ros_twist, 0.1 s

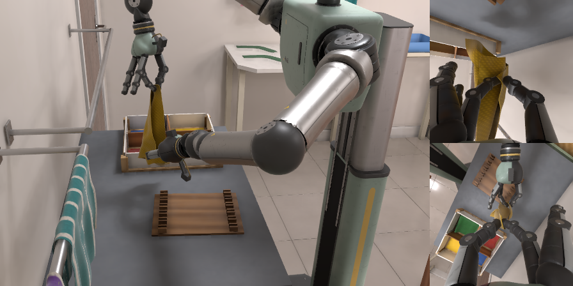R 521 -58 367, -16 23 -96, 82 57 1, 0, tips 0 -9 145, 23 89 140, 0 5 148, -23 89 140. L 527 -13 172, 48 -75 -46, 85 53 0, 0, tips 0 12 146, 23 -82 143, 0 -6 148, -23 -80 145. Base. Camera 552 1204 800, -15 -89 -44, -99 15 3

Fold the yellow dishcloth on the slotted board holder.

right_twist: {linear: {x: 0.000, y: 0.000, z: 0.000}, angular: {x: 0.00, y: 0.00, z: 0.00}}
right_gripper: {position: 0.000}
right_thumb: {thumb_x: 0.000, thumb_y: 0.000, thumb_z: 0.000}
right_index: {index_x: 0.000, index_y: 0.000, index_z: 0.000}
right_middle: {middle_x: 0.000, middle_y: 0.000, middle_z: 0.000}
right_ring: {ring_x: 0.000, ring_y: 0.000, ring_z: 0.000}
left_twist: {linear: {x: 0.000, y: 0.000, z: 0.000}, angular: {x: 0.00, y: 0.00, z: 0.00}}
left_gripper: {position: 0.000}
left_thumb: {thumb_x: 0.000, thumb_y: 0.000, thumb_z: 0.000}
left_index: {index_x: 0.000, index_y: 0.015, index_z: 0.008}
left_middle: {middle_x: 0.000, middle_y: 0.000, middle_z: 0.000}
left_ring: {ring_x: 0.000, ring_y: 0.000, ring_z: 0.000}
cmd_vel: {linear: {x: 0.000, y: 0.000}, angular: {z: 0.00}}
